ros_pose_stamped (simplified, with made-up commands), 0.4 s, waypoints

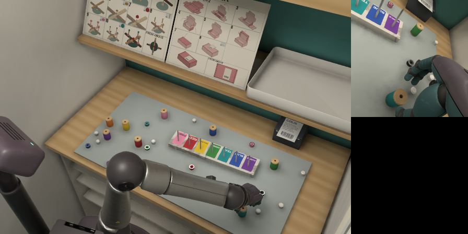R 316 -382 78, 0 0 -100, 91 -41 0, 49, tips 15 15 124, 24 79 125, 6 79 125, -10 40 66, -22 39 59. Base. Camera -416 -421 1277, 65 24 -72, 31 -95 -4
pose: {position: {x: 0.3160, y: -0.3821, z: 0.0782}, orientation: {x: 0.839, y: 0.544, z: 0.000, w: 0.001}}
gripper: {position: 0.0488}
thumb: {thumb_x: 0.0151, thumb_y: 0.0153, thumb_z: 0.1245}
index: {index_x: 0.0238, index_y: 0.0790, index_z: 0.1254}
middle: {middle_x: 0.0060, middle_y: 0.0792, middle_z: 0.1254}
ring: {ring_x: -0.0100, ring_y: 0.0401, ring_z: 0.0656}
little: {little_x: -0.0216, little_y: 0.0392, little_z: 0.0591}
base: {forward: 0.0000, left: 0.0000, turn_left: 0.000}

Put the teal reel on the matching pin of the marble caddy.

pose: {position: {x: 0.3154, y: -0.3808, z: 0.0777}, orientation: {x: 0.839, y: 0.544, z: 0.000, w: 0.001}}
gripper: {position: 0.0520}
thumb: {thumb_x: 0.0151, thumb_y: 0.0129, thumb_z: 0.1244}
index: {index_x: 0.0238, index_y: 0.0800, index_z: 0.1254}
middle: {middle_x: 0.0060, middle_y: 0.0801, middle_z: 0.1254}
ring: {ring_x: -0.0101, ring_y: 0.0403, ring_z: 0.0655}
little: {little_x: -0.0214, little_y: 0.0392, little_z: 0.0590}
base: {forward: 0.0001, left: 0.0002, turn_left: 0.000}
